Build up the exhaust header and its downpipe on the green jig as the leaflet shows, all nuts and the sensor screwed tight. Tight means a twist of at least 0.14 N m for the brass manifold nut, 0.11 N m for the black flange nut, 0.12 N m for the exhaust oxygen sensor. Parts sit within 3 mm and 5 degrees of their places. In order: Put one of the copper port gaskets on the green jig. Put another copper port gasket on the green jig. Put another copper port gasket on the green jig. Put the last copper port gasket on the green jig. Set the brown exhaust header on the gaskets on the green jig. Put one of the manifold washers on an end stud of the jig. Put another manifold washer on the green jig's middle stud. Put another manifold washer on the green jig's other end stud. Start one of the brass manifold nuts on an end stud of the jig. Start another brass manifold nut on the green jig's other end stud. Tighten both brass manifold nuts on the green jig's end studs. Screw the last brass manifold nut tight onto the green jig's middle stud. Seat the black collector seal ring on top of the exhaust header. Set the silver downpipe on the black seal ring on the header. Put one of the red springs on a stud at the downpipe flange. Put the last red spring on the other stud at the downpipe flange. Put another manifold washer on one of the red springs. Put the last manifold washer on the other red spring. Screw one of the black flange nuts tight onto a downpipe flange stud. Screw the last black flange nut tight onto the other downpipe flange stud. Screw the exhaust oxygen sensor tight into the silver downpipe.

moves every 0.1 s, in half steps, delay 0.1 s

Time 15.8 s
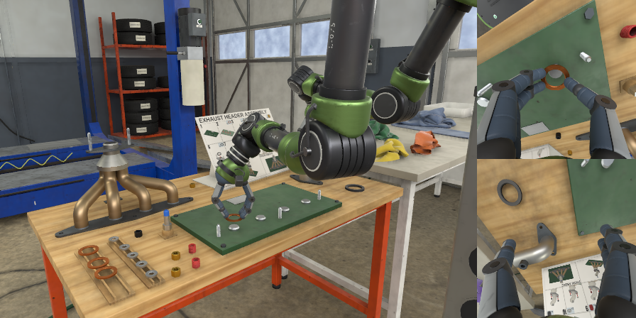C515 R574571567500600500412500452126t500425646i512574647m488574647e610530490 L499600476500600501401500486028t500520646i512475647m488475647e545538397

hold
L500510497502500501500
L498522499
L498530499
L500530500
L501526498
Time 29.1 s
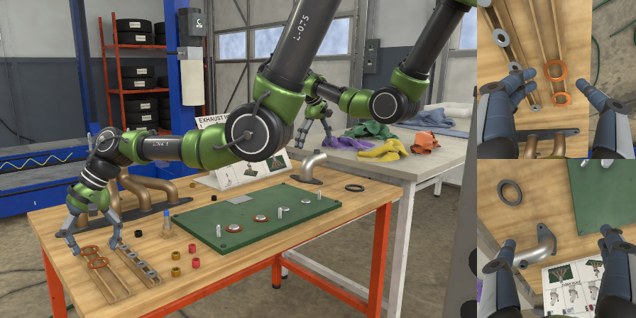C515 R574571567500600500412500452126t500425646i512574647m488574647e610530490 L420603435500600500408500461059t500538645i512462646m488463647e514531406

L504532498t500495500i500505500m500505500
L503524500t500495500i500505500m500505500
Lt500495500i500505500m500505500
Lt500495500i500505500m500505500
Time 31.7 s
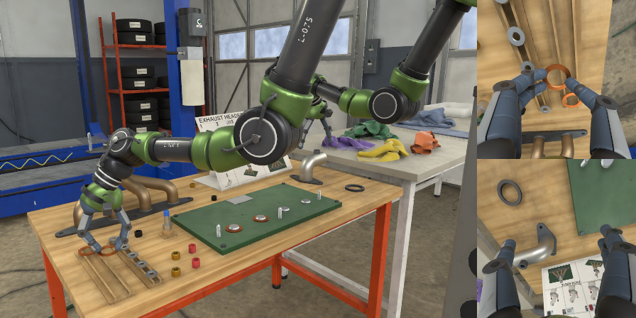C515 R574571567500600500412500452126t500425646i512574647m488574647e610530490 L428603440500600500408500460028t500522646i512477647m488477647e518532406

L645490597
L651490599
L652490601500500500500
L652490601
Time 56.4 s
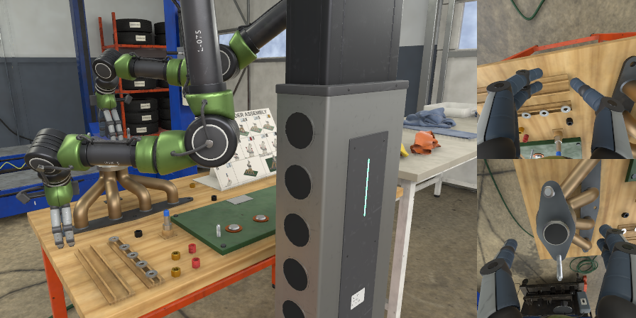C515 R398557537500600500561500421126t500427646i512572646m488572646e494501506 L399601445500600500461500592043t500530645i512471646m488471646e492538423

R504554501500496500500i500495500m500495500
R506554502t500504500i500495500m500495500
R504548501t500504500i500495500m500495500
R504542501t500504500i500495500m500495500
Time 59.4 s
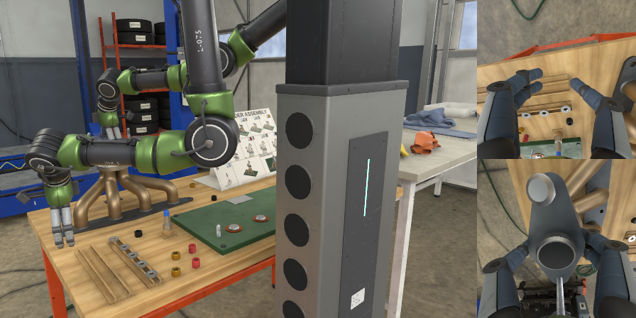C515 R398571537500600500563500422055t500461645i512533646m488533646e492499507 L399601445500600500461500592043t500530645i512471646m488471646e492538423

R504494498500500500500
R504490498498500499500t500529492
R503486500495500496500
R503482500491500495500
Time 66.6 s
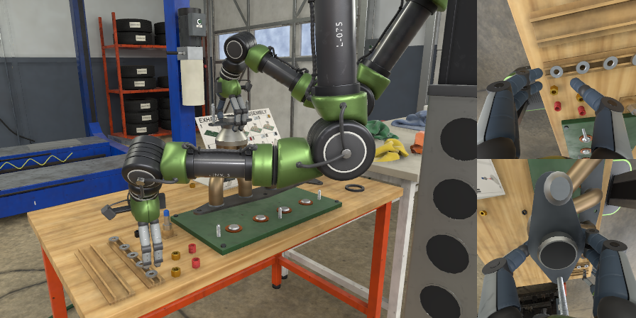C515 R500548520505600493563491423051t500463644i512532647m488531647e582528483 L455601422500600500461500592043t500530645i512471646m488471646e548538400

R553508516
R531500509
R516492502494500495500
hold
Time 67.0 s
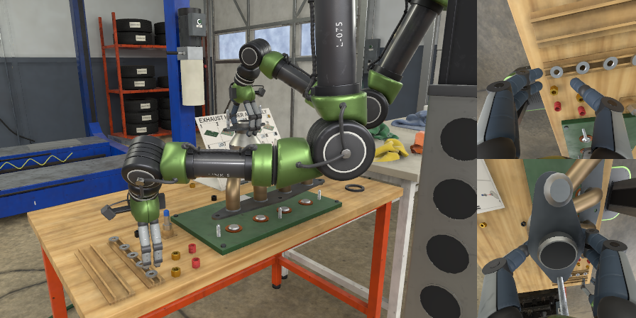C515 R509552523506600494563491422051t500463644i512532647m488531647e590531482 L455601422500600500461500592043t500530645i512471646m488471646e548538400

hold
hold
hold
hold
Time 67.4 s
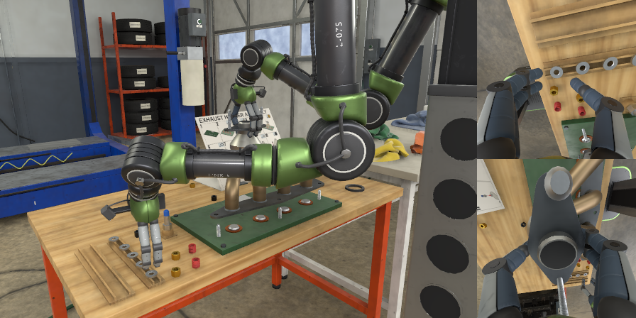C515 R510553523506600494563492422051t500463644i512532647m488531647e590531482 L454601422500600500461500592043t500530645i512471646m488471646e548538400

R506484499
hold
hold
hold
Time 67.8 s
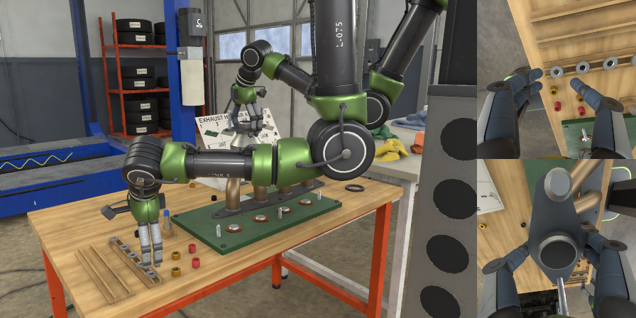C515 R510553524506600494563492422051t500463644i512532647m488531647e591532482 L455601422500600500461500592043t500530645i512471646m488471646e548538400

R503488500
R503492500
R503496500
R501496498
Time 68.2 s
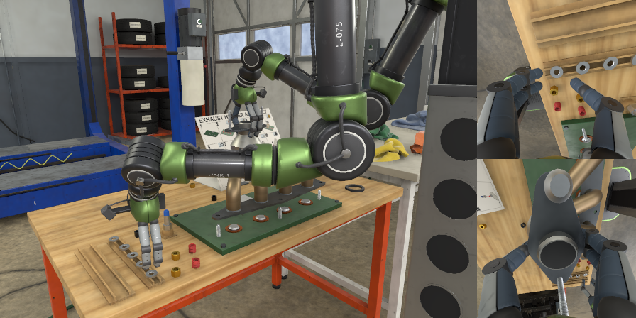C515 R510553524506600494563492423051t500463644i512532647m488531647e591532482 L455601422500600500461500592043t500530645i512471646m488471646e548538400

R501494498495498493500
R501492498
R503490500
R503488500
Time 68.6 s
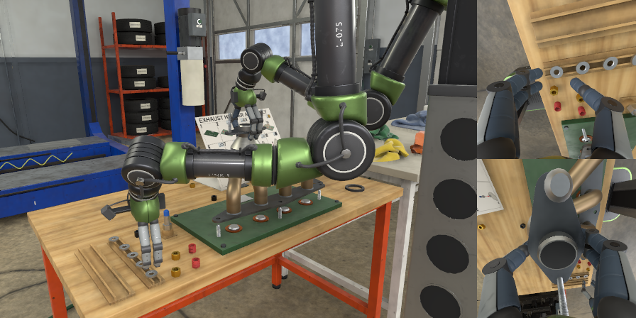C515 R510555524506600494563492423051t500463644i512532647m488531647e591532482 L455601422500600500461500592043t500530645i512471646m488471646e548538400

hold
hold
hold
R501486498
R501488498
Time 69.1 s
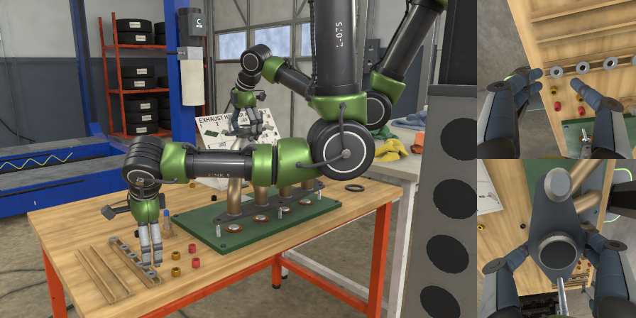C515 R510556524506600495563492423051t500463644i512532647m488531647e591532482 L455601422500600500461500592043t500530645i512471646m488471646e548538400

R501490498
R501490498491500495500
R501490498
R503490500
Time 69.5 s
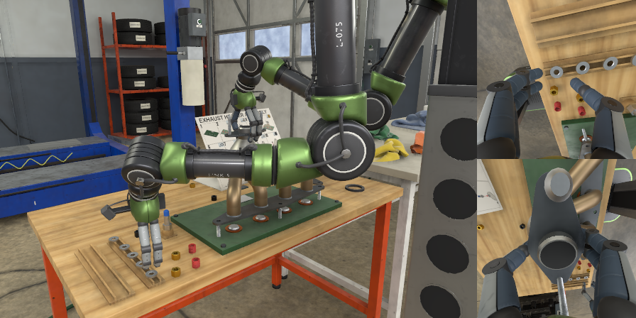C515 R510557524506600494563491423051t500463644i512532647m488531647e591532482 L455601422500600500461500592043t500530645i512471646m488471646e548538400

R503490500
R503492500
R503494500
R503496500
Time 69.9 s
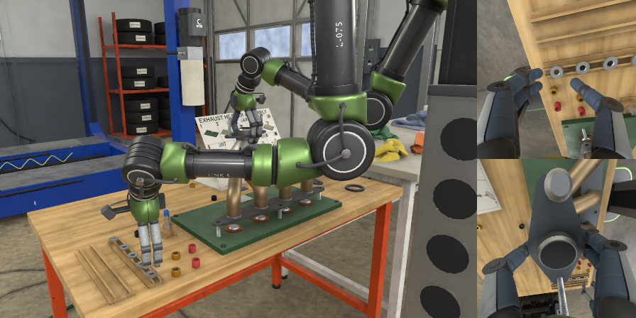C515 R510558524506600493563491423051t500463644i512532647m488531647e592532482 L455601422500600500461500592043t500530645i512471646m488471646e548538400

R503502500
R502508497
R502508497
R501506498
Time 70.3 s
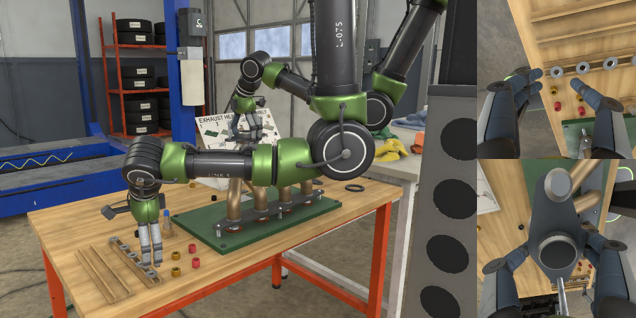C515 R510561524506600493563491423051t500463644i512532647m488531647e592532482 L455601422500600500461500592043t500530645i512471646m488471646e548538400

R501502498
R501500498
R501500498
R503498500
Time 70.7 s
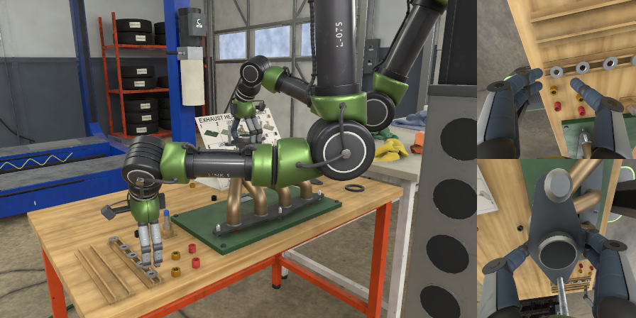C515 R509564524506600493563491423051t500463644i512532647m488531647e593533481 L455601422500600500461500592043t500530645i512471646m488471646e548538400

R503498500
R503498500
R501496498
R501494498
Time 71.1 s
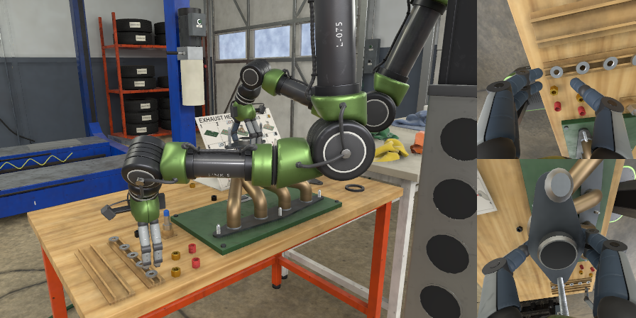C515 R509566524506600493563491423051t500463644i512532647m488531647e594533481 L455601422500600500461500592043t500530645i512471646m488471646e548538400

hold
hold
R504510498500500500500t500522495i500482495m500482495
R504510498500502500500t500507499i500493499m500494499
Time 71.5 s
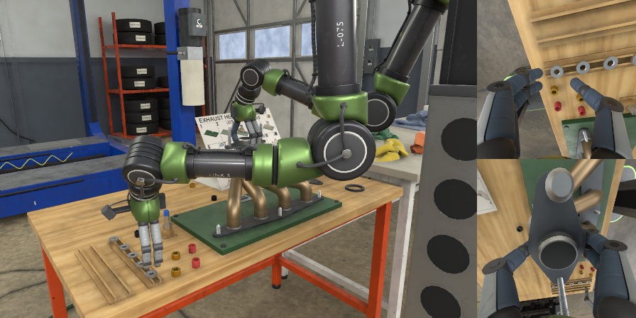C515 R509566524506600494563491423051t500464644i512532647m488532647e594533481 L455601422500600500461500592043t500530645i512471646m488471646e548538400

Rt500499500i500500501m500500501
R504508498t500498500i500502500m500502500
Rt500497500i500503500m500503500
Rt500496501i500503500m500503500
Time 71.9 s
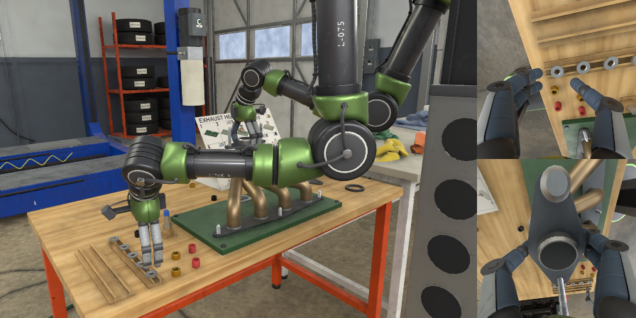C515 R509566524505600494563493423056t500461643i512535647m488534647e594533481 L455601422500600500461500592043t500530645i512471646m488471646e547538400

R504504498t500487502i500514500m500515500
Rt500477501i500524499m500525499
Rt500478500
Rt500491500i500512499m500512499
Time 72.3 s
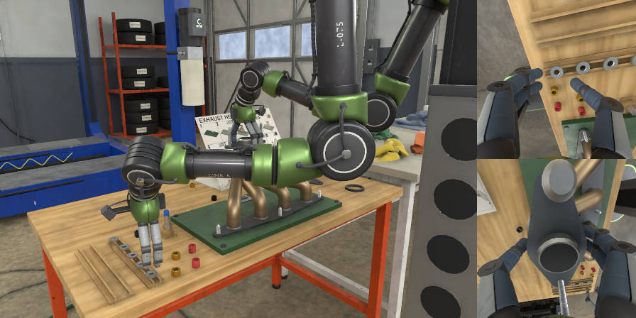C515 R509567524506600494563491423082t500449645i512547647m488547647e594533481 L455601422500600500461500592043t500530645i512471646m488471646e547538400

Rt500501500i500503500m500503500
R503494500
R503474500m500499500
R504450501
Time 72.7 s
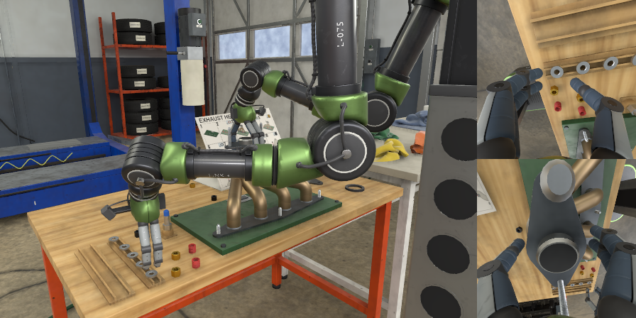C515 R509567524506600493563491423101t500440645i512559647m488559647e594533481 L455601422500600500461500592043t500530645i512471646m488471646e547538400

R510434503
R523430506502502501500
R558448517502510501500
R595468528502520501500
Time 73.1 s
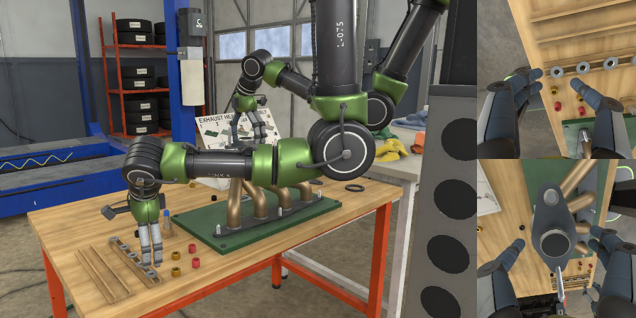C515 R511558524505600494562492422100t500441645i512558647m488558646e593532482 L455601422500600500461500592043t500530645i512471646m488471646e547538400

R632494540502528501500
R654512547503534502500
R666526551503536502500
R669534554504538501500
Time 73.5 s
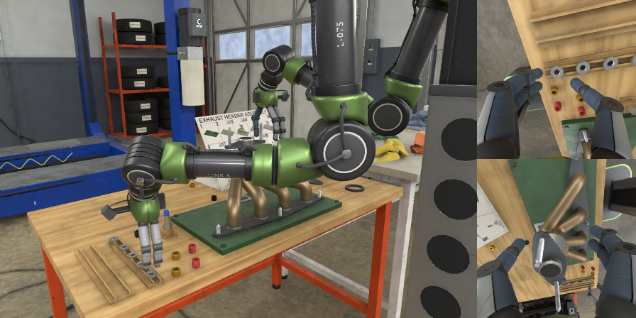C515 R530557531503600494551493414100t500441645i512558647m488558646e603535480 L455601422500600500461500592043t500530645i512471646m488471646e547538400

R667540552504538501500
R666546551504538501500
R666550551504536501500
R664556550506536499500
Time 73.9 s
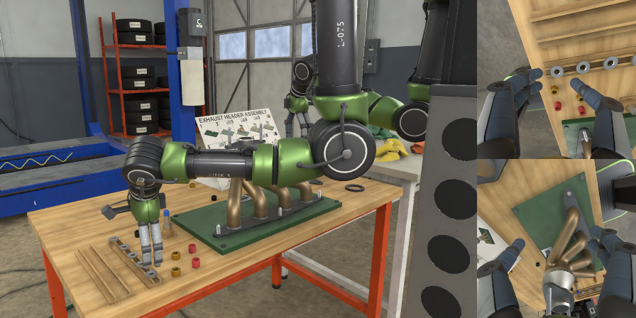C515 R555563539501600495532495405100t500441645i512558647m488558646e619538472 L455601422500600500461500592043t500530645i512471646m488471646e547538400

R664560550506536499500
R660564549506536499500
R655570548506534499500
R648572545506534499500
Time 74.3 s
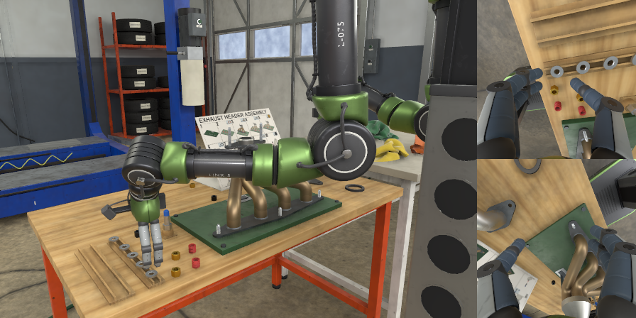C515 R577571546500600497516497401100t500441645i512558647m488558646e628538462 L455601422500600500461500592043t500530645i512471646m488471646e547538400

R627568539504528498500
R602558529504522498500
R566538519504514498500
hold
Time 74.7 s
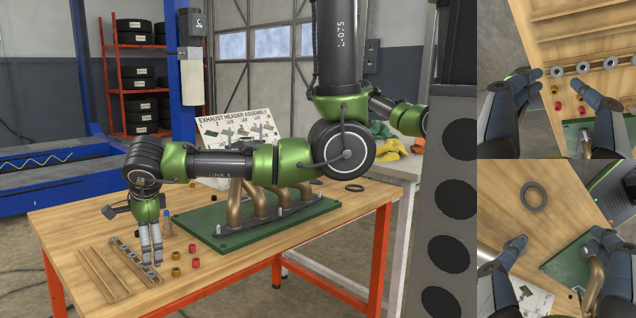C515 R599582553499600499499499400100t500441645i512558647m488558646e628537455 L455601422500600500461500592043t500530645i512471646m488471646e547538400

hold
R504502501
hold
hold
hold
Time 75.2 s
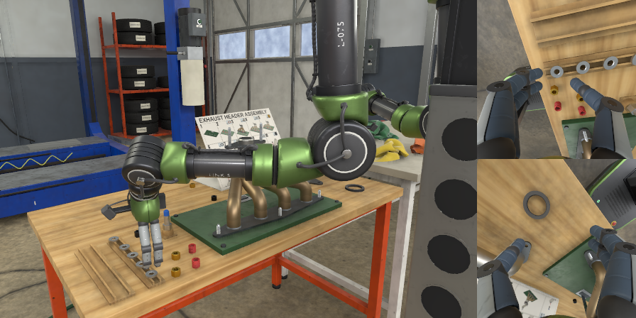C515 R602584554500600500497500400100t500441645i512558647m488558646e627537454 L455601422500600500461500592043t500530645i512471646m488471646e547538400

hold
R500498500
R497498500
hold
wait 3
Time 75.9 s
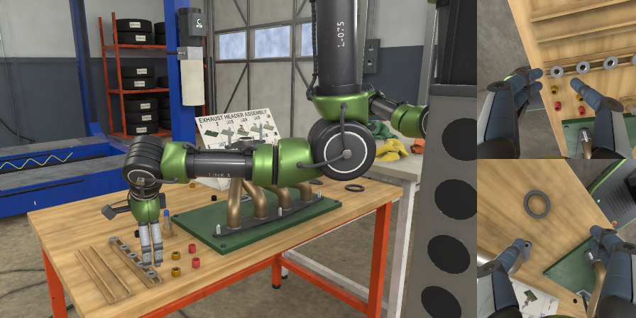C515 R602584554500600500497500400100t500441645i512558647m488558646e627537455 L455601422500600500461500592043t500530645i512471646m488471646e547538400

L503514500t500495500i500504500m500505500
L502530501
L502540501t500495500i500504500m500505500
L502540501t500495500i500504500m500505500
L503532500t500495500i500504500m500505500
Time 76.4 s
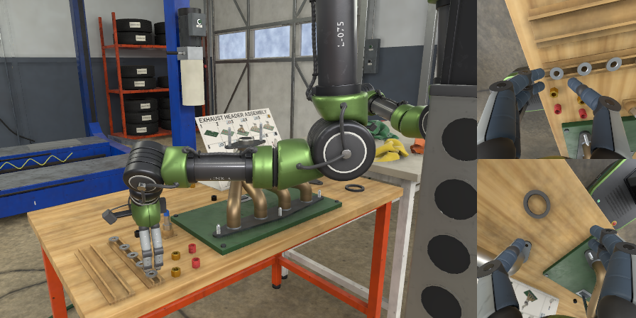C515 R602584554500600500497500400100t500441645i512558647m488558646e627537455 L455603422500600500461500592035t500526645i512474646m488474646e547538400

L501524498t500495500i500504500m500505500
L501514498t500495500i500504500m500505500
Lt500495500i500504500m500505500
Lt500495500i500504500m500505500
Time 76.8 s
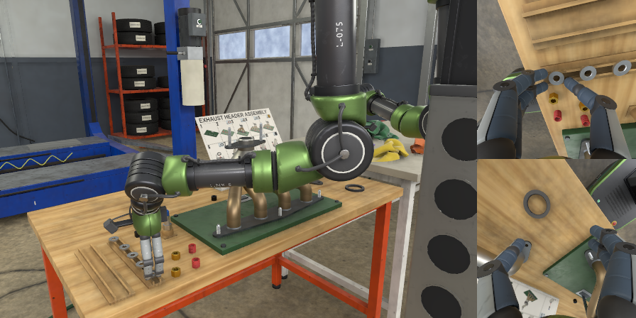C515 R602584554500600500497500400100t500441645i512558647m488558646e627537455 L455608422500600500461500592025t500521645i512478646m488480646e546538400

Lt500495500i500504500m500505500
Lt500495500i500504500m500505500
Lt500495500i500504500m500505500
Lt500495500i500504500m500505500
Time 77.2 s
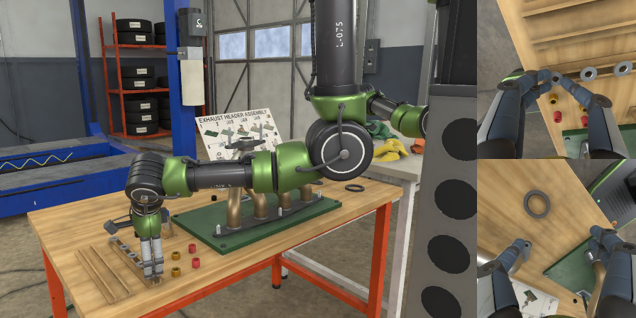C515 R602584554500600500497500400100t500441645i512558647m488558646e627537455 L455609422500600500461500592013t500514646i512483646m488486647e546538400

Lt500495500i500504501m500500499
Lt500495500i500504500m500500499
L501500498t500499500i500505500
L501492498t500497499i500502499m500504499
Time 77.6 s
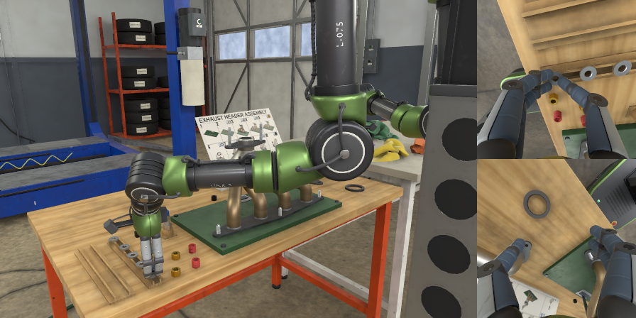C515 R602584554500600500497500400100t500441645i512558647m488558646e627537455 L455609422500600500461500592007t500510646i512487647m488486647e546538400

L501482498t500494497i500505498m500506498
L501470498t500492496i500506497m500508498
L501462498
L501468498
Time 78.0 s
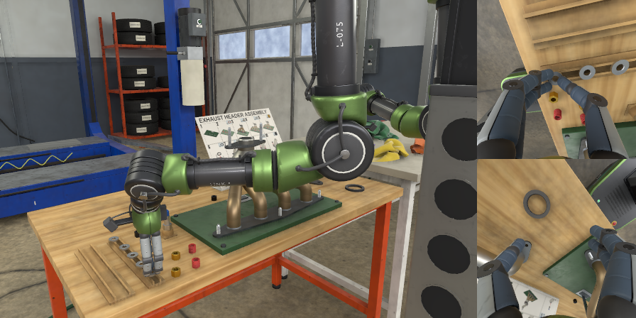C515 R602584554500600500497500400100t500441645i512558647m488558646e627537455 L455607422500600500461500592007t500510646i512487647m488486647e547538400

Lt500491496
Lm500508497
hold
Li500507497
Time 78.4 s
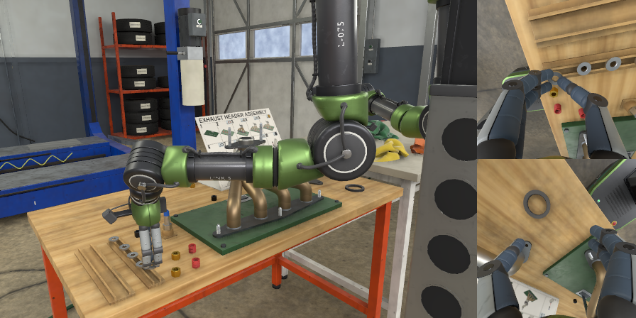C515 R602584554500600500497500400100t500441645i512558647m488558646e627537455 L455603422500600500461500592007t500510646i512487647m488486647e547538400

hold
L503498502
L516492522500500497500
L533484546497500495500
L555476582493500489500
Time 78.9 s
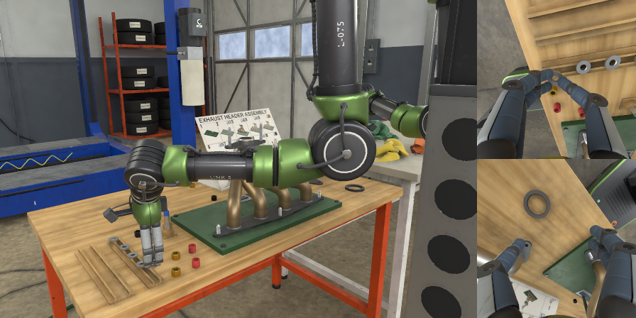C515 R602584554500600500497500400100t500441645i512558647m488558646e627537455 L455603423500600500461500592007t500510646i512487647m488486647e547538400

L578470612489500489500
L595464635484500488500
L607460642485500490500
L614458643492498497500
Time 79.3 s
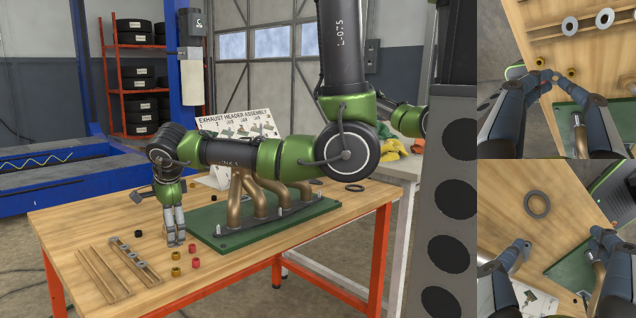C515 R602584554500600500497500400100t500441645i512558647m488558646e627537455 L467598440507600493461509592007t500510646i512487647m488486647e550537396

L615458636505498504500
L605464616520498510500
L588472589530500513500
L558482553527500511500
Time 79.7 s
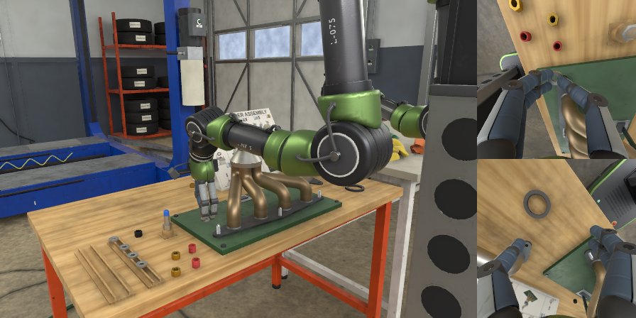C515 R602584554500600500497500400100t500441645i512558647m488558646e627537455 L484592461504600494460507592007t500510646i512487647m488486647e549537388

L533490526
hold
hold
hold
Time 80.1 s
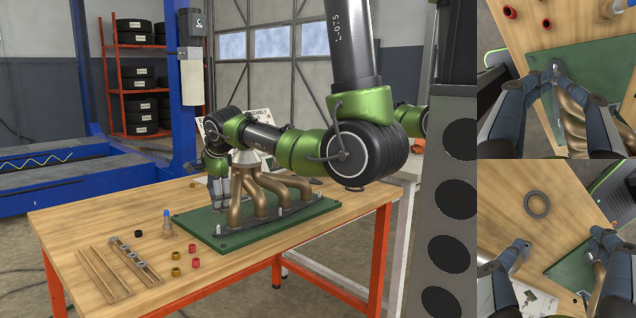C515 R602584554500600500497500400100t500441645i512558647m488558646e627537455 L489591466500600503460497592007t500510646i512487647m488486647e552535382

hold
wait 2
L500500497
hold
hold
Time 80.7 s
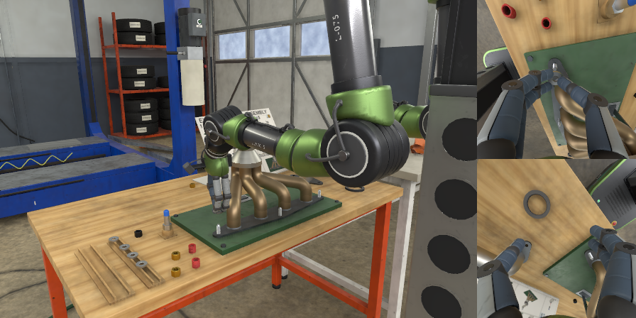C515 R602584554500600500497500400100t500441645i512558647m488558646e627537455 L489591466500600504460497592007t500510646i512487647m488486647e552535382

hold
L500512500498500499500
L500526500500502497500
L500536500498502496500
L500538500498502496500
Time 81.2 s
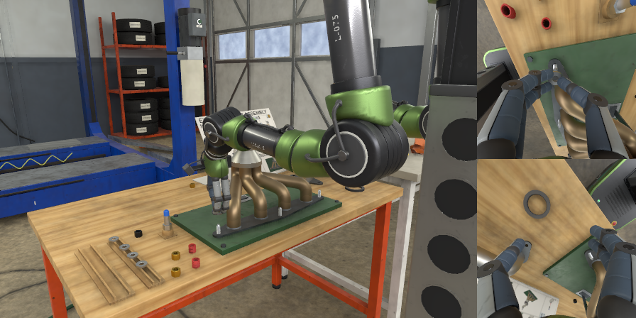C515 R602584554500600500497500400100t500441645i512558647m488558646e627537455 L489591466501600504460497592007t500510646i512487647m488486647e551535382

L500534500
L501530498
L501526498
L501522498
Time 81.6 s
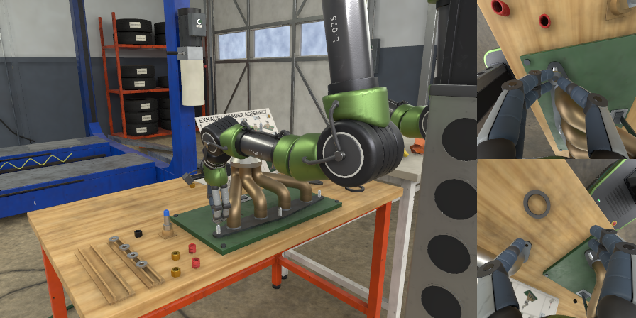C515 R602584554500600500497500400100t500441645i512558647m488558646e627537455 L489598466503600502461499592007t500510646i512487647m488486647e551536384

L501518498
L501514498
L501512498
L500510500
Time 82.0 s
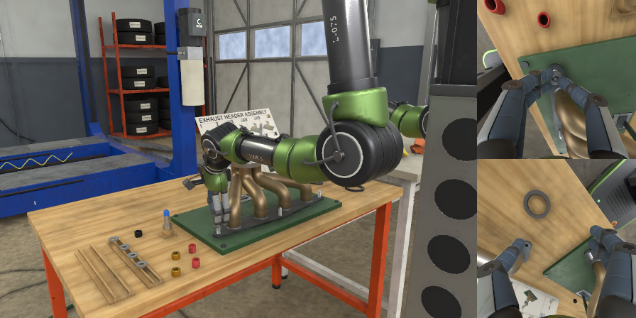C515 R602584554500600500497500400100t500441645i512558647m488558646e627537455 L489601466503600502461499592007t500510646i512487647m488486647e550536384

hold
hold
hold
hold
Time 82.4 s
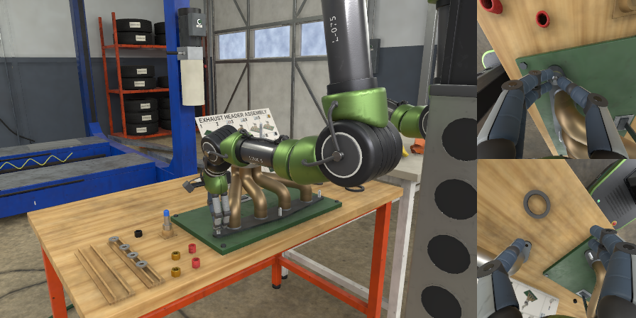C515 R602584554500600500497500400100t500441645i512558647m488558646e627537455 L489602466503600502461499592007t500510646i512487647m488486647e550536384

Lt500493496i500505497m500506497
L500496497t500504499i500497499m500498499
L500482497t500516500i500487500m500488499
L495468493497500498500t500520501i500484501m500484500
L474466482492500491500
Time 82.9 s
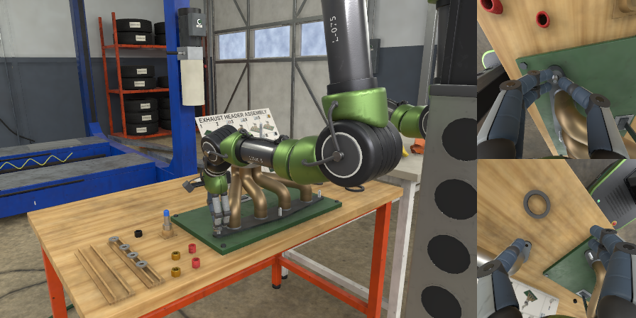C515 R602584554500600500497500400100t500441645i512558647m488558646e627537455 L489602466503600502461499592014t500514645i512484646m488484646e550536384

L446472465487498487500t500508500i500493500
L414486441487498490500
L389498418491496495500m500499500
L374506398498496506500
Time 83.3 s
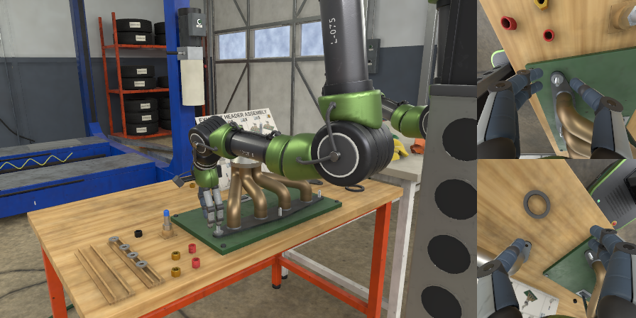C515 R602584554500600500497500400100t500441645i512558647m488558646e627537455 L483598462508600498461505592042t500530646i512471647m488471647e549537389

L368510389505496514500
L369512385508498516500
L374512388508502516500
L388510402
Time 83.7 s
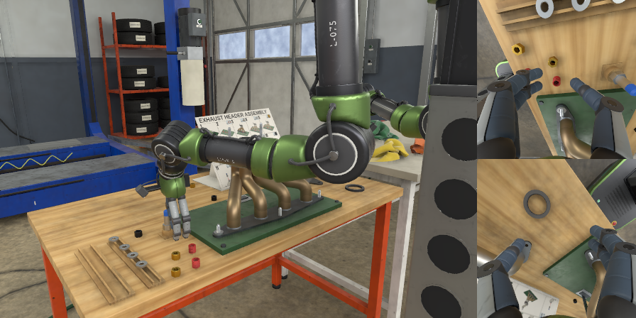C515 R602584554500600500497500400100t500441645i512558647m488558646e627537455 L463599447504600499459503591043t500530646i512471647m488471647e546538396

L409508421501504506500
L443504450
hold
L490498490499502502500
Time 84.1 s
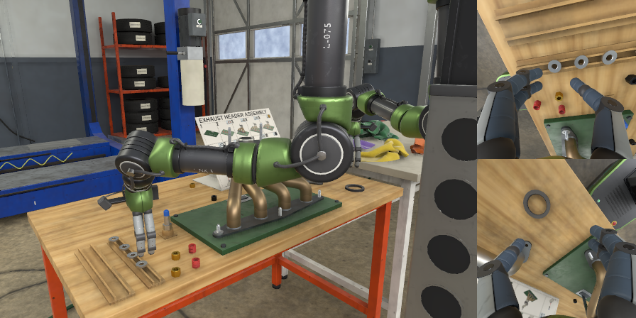C515 R602584554500600500497500400100t500441645i512558647m488558646e627537455 L447601433501600501460500592043t500530646i512471647m488471647e539538400

hold
hold
hold
L503516500t500495500i500504500m500505500
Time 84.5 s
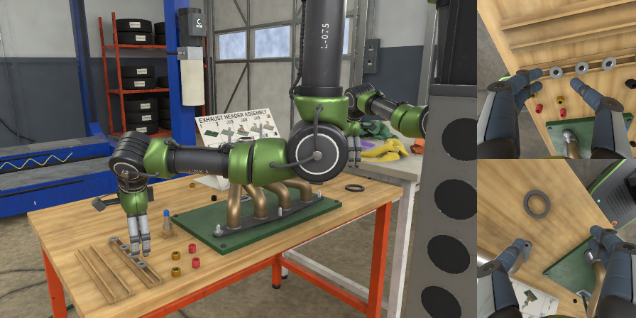C515 R602584554500600500497500400100t500441645i512558647m488558646e627537455 L446600432500600500461500592043t500530646i512471647m488471647e538538400

L504532501i500505500
L507542501t500495500i500505500m500505500
L506540499t500495500i500505500m500505500
L504532498t500495500i500505500m500505500
